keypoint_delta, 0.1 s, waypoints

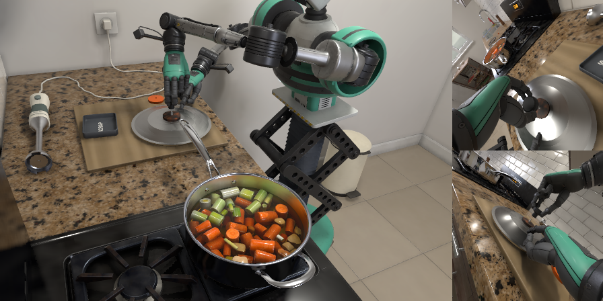R -98 596 1105, -19 89 -42, -38 -46 -80, 0, tips 33 79 94, 29 111 121, 5 40 64, -10 37 58, -22 38 54. L -135 503 984, 1 100 0, -16 0 99, 32, tips 15 -23 124, 24 -70 125, 6 -70 125, -10 -43 56, -22 -42 51. Base. Camera 1521, 4 57 82, 100 -7 0

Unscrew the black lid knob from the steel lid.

R499501499502501503501502503i499495502m500500500r500500500l500500501 L500500500502500486497500514t503470490i498516495m500514495r500500500l501501501 B501500500
